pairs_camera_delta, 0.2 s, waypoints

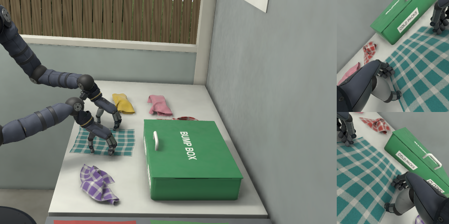R -271 154 1667, -8 92 39, 98 2 17, 52, tips 15 13 124, 21 80 126, 4 80 125, -13 81 121, -27 83 109. L -277 66 1869, -9 91 39, -99 -12 5, 52, tips 15 -13 125, 21 -80 125, 4 -80 125, -13 -81 122, -28 -83 110. Base. Camera 832, 8 -92 -39

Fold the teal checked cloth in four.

R: position x=-1 y=+1 z=+1 rotation rx=+0.0 ry=-0.1 rz=-0.1 grip=-1 thumb thumb_x=+0 thumb_y=+0 thumb_z=+0 index index_x=+0 index_y=+0 index_z=+0 middle middle_x=+0 middle_y=-1 middle_z=+0 ring ring_x=+0 ring_y=+0 ring_z=+0 little little_x=+0 little_y=+0 little_z=+0 | L: position x=+0 y=+2 z=+1 rotation rx=+0.0 ry=+0.0 rz=+0.2 thumb thumb_x=+0 thumb_y=+0 thumb_z=+0 index index_x=+0 index_y=+0 index_z=+0 middle middle_x=+0 middle_y=-1 middle_z=+0 ring ring_x=+0 ring_y=+0 ring_z=+0 | base forward=+0 left=+0 turn_left=+0.0
